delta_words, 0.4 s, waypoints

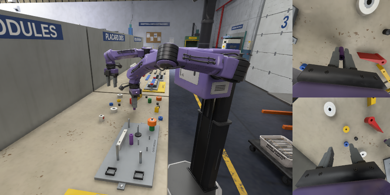R -251 305 1070, -1 100 -3, 90 0 -45, 50. L -73 397 910, -1 100 0, -32 0 95, 17. Base. Camera 1307, 1 35 94, 100 -2 0

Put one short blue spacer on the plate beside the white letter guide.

R left 4 down 54 near 47 tipnear 12 tipleft 7 L right 6 up 66 near 66 cw 3 close 17 B500500500
